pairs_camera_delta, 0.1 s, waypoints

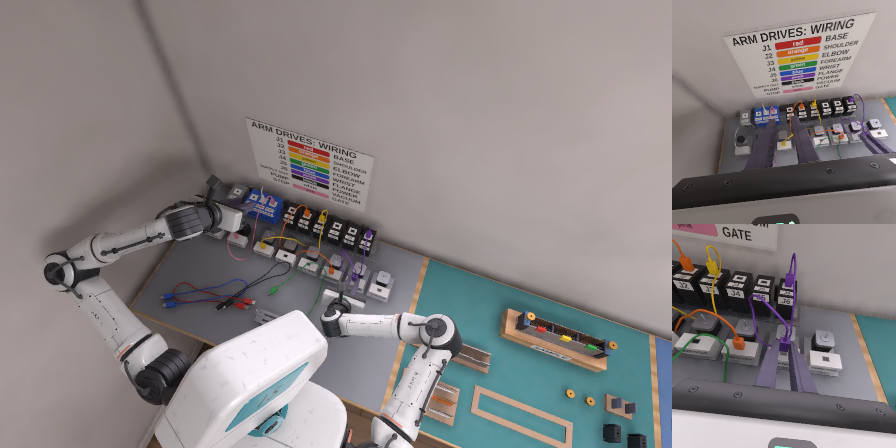R 59 194 1271, 26 -32 91, 93 32 -16, 17. L -248 -53 1003, 23 -20 95, 94 31 -16, 27. Base. Camera 1274, 3 -51 -86

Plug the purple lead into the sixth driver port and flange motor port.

R: position x=+3 y=-4 z=+2 rotation rx=-0.1 ry=+0.6 rz=-0.1 grip=-17 | L: position x=+0 y=+0 z=-1 rotation rx=+0.6 ry=+0.2 rz=+0.6 | base forward=+0 left=+0 turn_left=+0.0
